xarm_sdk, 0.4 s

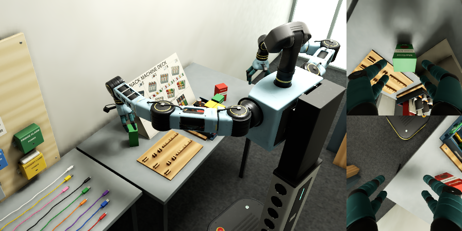R 364 -329 965, 0 0 -100, 61 80 0, 76, tips 18 -46 131, 19 46 131, -19 45 131, -19 -46 131. L 562 385 933, -11 -18 -98, 86 -51 0, 68, tips 19 42 131, 19 -42 131, -19 -41 131, -19 42 131. Base. Camera -464 1039 1948, 58 -52 -63, -67 -75 1
right.set_servo_cartesian([363.9, -328.8, 965.5, -180.0, -0.2, 142.7])
right.set_gripper_position(575)
right.move_thumb(18.5, -46.2, 131.0)
right.move_index(18.6, 45.6, 131.0)
right.move_middle(-18.6, 45.5, 131.2)
right.move_ring(-18.6, -46.0, 131.1)
left.set_servo_cartesian([562.4, 384.6, 932.9, -180.0, 12.1, 59.3])
left.set_gripper_position(517)
left.move_thumb(18.5, 42.0, 130.8)
left.move_index(18.6, -42.2, 131.2)
left.move_middle(-18.6, -41.4, 131.3)
left.move_ring(-18.6, 42.1, 131.0)
base.move(0.0, 0.0, 0.0)

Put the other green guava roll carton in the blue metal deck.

right.set_servo_cartesian([364.0, -328.6, 965.6, -180.0, -0.2, 142.7])
right.set_gripper_position(579)
right.move_thumb(18.5, -46.5, 130.9)
right.move_index(18.6, 45.9, 131.0)
right.move_middle(-18.6, 45.6, 131.1)
right.move_ring(-18.6, -46.3, 131.1)
left.set_servo_cartesian([560.7, 381.1, 917.9, -180.0, 12.2, 59.3])
left.set_gripper_position(521)
left.move_thumb(18.5, 42.5, 130.8)
left.move_index(18.6, -42.5, 131.2)
left.move_middle(-18.6, -41.2, 131.3)
left.move_ring(-18.6, 42.4, 131.0)
base.move(0.1, 0.0, 0.0)
